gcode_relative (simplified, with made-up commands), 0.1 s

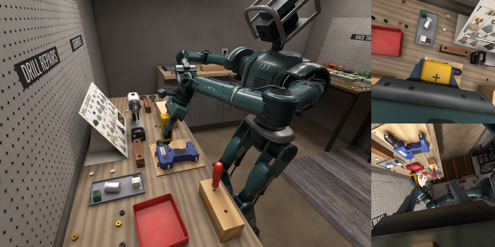R 378 -156 302, 9 86 -50, -100 10 -1, 77. L 564 105 218, 49 -1 -87, -1 -100 0, 42. Base. Camera 677 704 592, -28 -82 -50, -95 30 3

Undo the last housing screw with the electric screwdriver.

T2 G91 G1 X0.0 Y0.0 Z0.0 A0.0 B0.0 C0.0 S31.8
